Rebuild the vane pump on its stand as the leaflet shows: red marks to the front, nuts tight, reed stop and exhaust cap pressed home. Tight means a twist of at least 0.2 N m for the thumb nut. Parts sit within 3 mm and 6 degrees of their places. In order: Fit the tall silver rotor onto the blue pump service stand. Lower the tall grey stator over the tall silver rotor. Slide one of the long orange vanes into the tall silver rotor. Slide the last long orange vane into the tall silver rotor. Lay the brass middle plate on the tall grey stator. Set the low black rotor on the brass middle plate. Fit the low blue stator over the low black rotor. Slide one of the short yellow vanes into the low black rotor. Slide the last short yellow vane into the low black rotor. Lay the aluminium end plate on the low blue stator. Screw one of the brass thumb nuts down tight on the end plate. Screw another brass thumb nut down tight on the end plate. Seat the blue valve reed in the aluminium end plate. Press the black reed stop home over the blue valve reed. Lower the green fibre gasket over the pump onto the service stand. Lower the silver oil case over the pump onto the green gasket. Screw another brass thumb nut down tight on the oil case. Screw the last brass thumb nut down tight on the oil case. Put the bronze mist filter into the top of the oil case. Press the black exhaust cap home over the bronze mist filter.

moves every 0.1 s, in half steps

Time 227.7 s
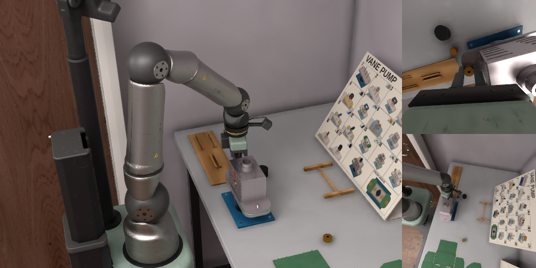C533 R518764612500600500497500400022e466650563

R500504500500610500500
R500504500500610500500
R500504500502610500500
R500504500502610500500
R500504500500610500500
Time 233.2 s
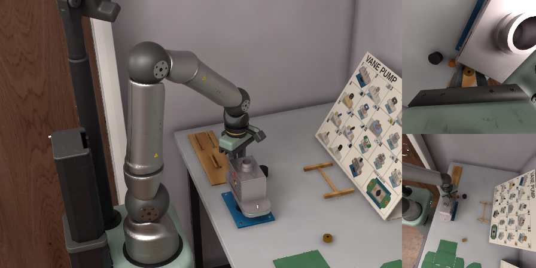C533 R518764612500600500444500417028e465650564

R500500500498392500500
R500500500498392500500
R500500500500398500500
R500500500500438500500
R500500500500480500500
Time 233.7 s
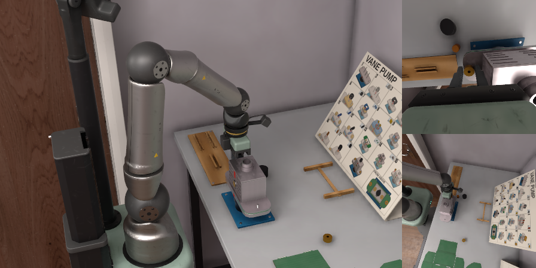C533 R518764612500600500529500404028e466650564

R500500500
hold
R500500500500500500472
hold
hold
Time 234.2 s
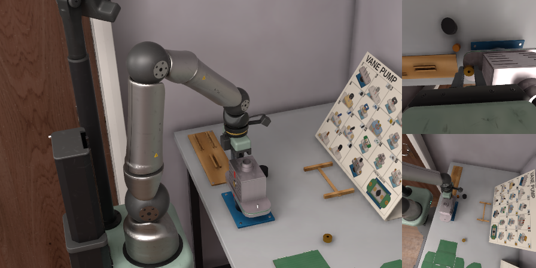C533 R518764612500600500530500405022e466650564

hold
R500500500500508500500
R500500500500546500500
R500500500502588500500
R500500500502606500500
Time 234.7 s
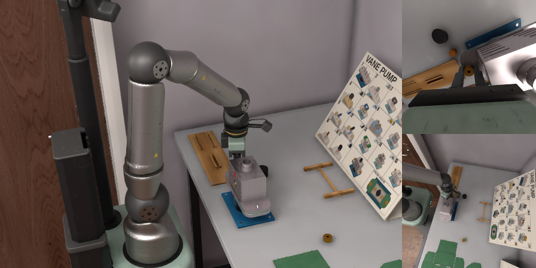C533 R518764612500600500485500401022e466650564

R500500500500608500500
R500500500500608500500
R500500500500608500500
R500500500500610500500
R500500500502610500500
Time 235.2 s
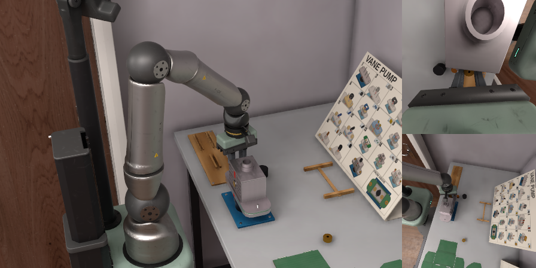C533 R518765612500600500407500463022e466650564

R500500500500608500500
R500500500500608500500
R500500500500608500500
R500500500500608500500
R500500500500610500500
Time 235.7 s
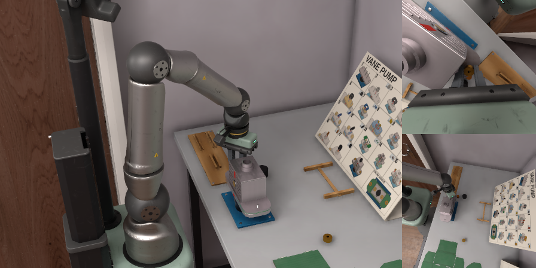C533 R518765612500600500421500561022e466650564

R500500500500610500500
R500500500500608500500
R500500500500608500500
R500500500500608500500
R500500500500608500500
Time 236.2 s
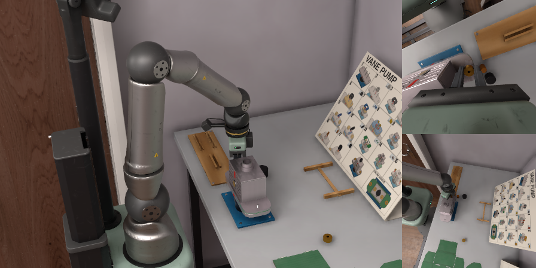C533 R518765612500600500513500599022e466650564

R500500500500610500500
R500500500500610500500
R500500500500608500500
R500500500500608500500
R500500500500608500500
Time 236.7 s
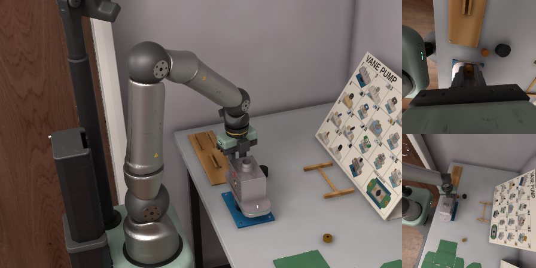C533 R518765612500600500592500539022e466650564

R500500502500608500500
R500500502500610500500
R500500502500602500500
R500500500500562500500
hold
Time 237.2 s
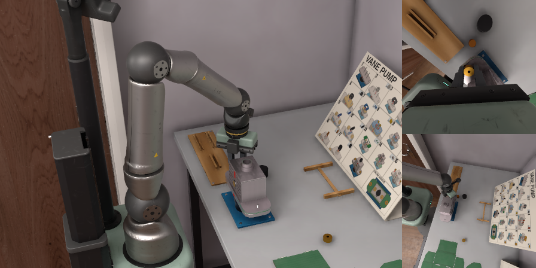C533 R518765612500600500592500461022e466650564

hold
hold
R500500502500500500510
R500500502500500500506
hold
hold
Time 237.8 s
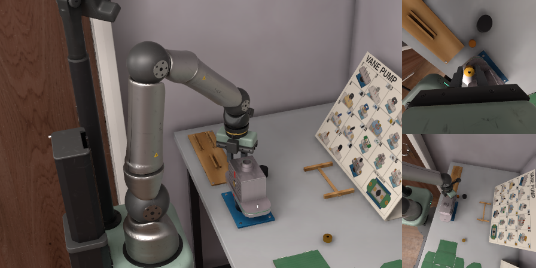C533 R518765613500600500592500461028e466650564

R500500498500476500500
R500500498500432500500
R500500500500402500500
R500500500500392500500
R500500500500392500500
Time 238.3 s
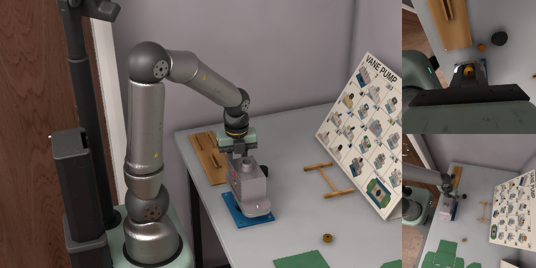C533 R518765612500600500597500525028e466650564

R500500500500390500500
R500500500500390500500
R500500500500392500500
R500500500500392500500
R500500500500392500500
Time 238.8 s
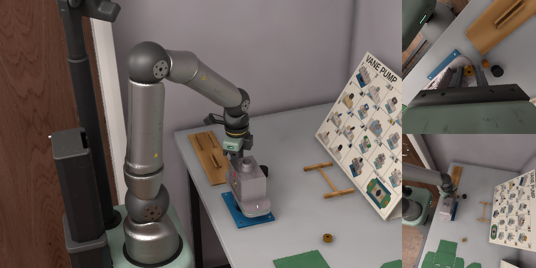C533 R518765612500600500527500596028e466650564

R500500500500390500500
R500500500500392500500
R500500500500392500500
R500500500500392500500
R500500500500390500500
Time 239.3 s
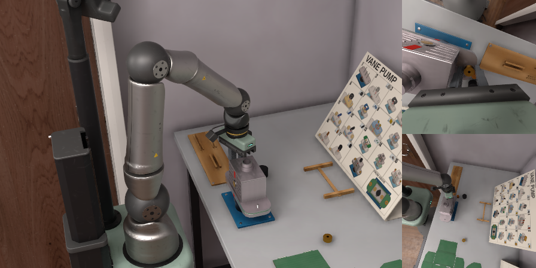C533 R518765612500600500431500572028e466650564

R500498500500392498500
R500498500500392498500
R500500500498392500500
R500502500498392500500
R500500500500390500500
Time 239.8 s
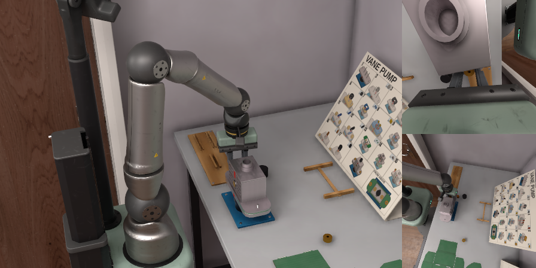C533 R518765612500600500403500476028e466650564

R500498500500392500500
R500500500500392500500
R500500500500390500500
R500500500500392500500
R500500500500392498500
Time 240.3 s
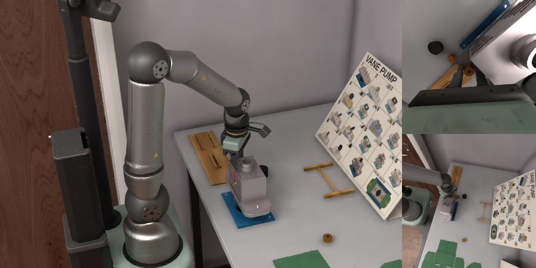C533 R518764612500600500472500404028e466650564

R500500500500392498500
R500500500500416500500
R500500500500460500500
hold
R500500500
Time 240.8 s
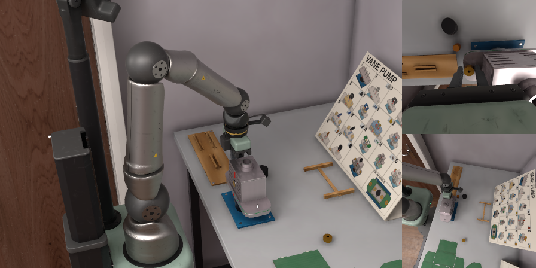C533 R518764612500600500530500405028e465650564

R502500500500500500472
hold
R500500500
hold
R500500500500508500500
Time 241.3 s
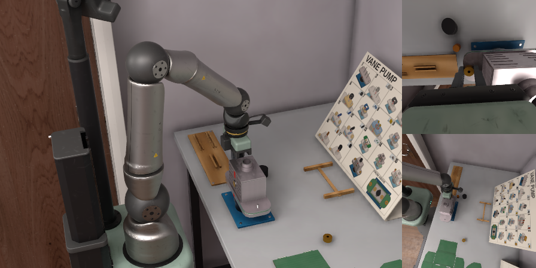C533 R518764612500600500530500405022e465650564

R500500500500548500500
R500500500500588500500
R500500500500604500500
R500500500500608500500
R500500500500610500500
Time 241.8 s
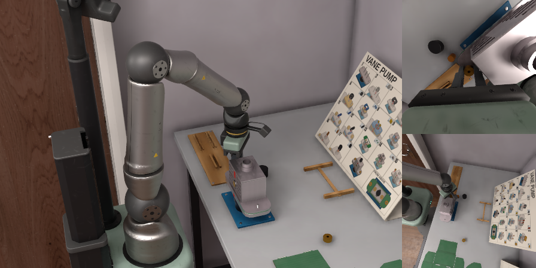C533 R518764612500600500456500410022e465650564

R500500500502608500500
R500500500502608500500
R500500502500610500500
R500500502500608500500
R500500500502608500500
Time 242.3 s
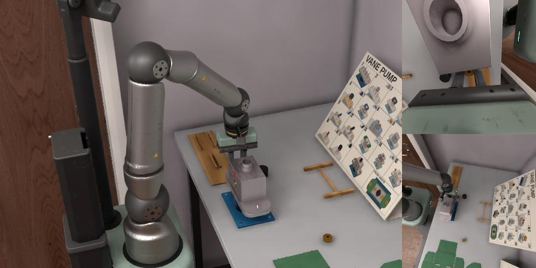C533 R518765612500600500400500493022e465650564

R500500500502610500500
R500500500500608500500
R500500502500608500500
R500500502502608500500
R500500500502610500500
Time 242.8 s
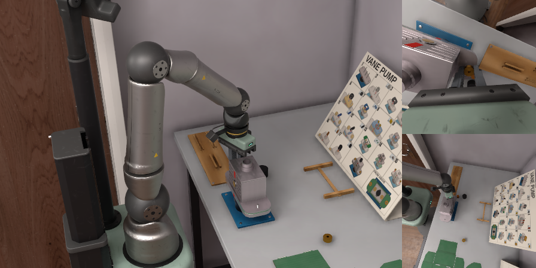C533 R518765612500600500444500583022e465650564

R500500500502610500500
R500500500502608500500
R500500500502608500500
R500500500502610500500
R500500500500610500500
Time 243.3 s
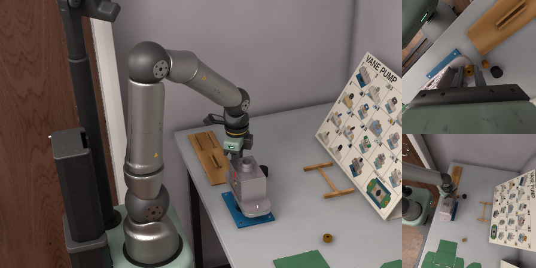C533 R518765612500600500543500590022e466650564

R500500500500608498500
R500500500500608498500
R500500500500608498500
R500500500500610498500
R500500500500608498500
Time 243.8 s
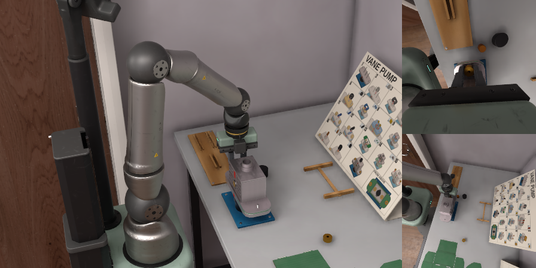C533 R518765612500600500600500508022e466650564

R500500500500600498500
R500500500500562498500
R500500500500522498500
hold
hold
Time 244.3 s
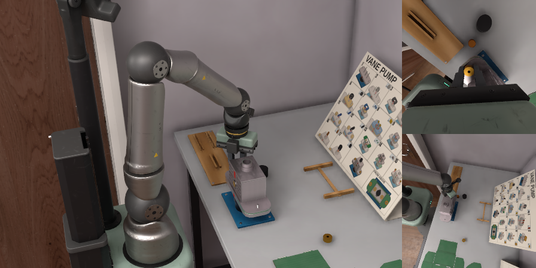C533 R518765612500600500592500460022e466650564

R500500500500500500510
R500500500500500500506
hold
hold
R500500500500492500500
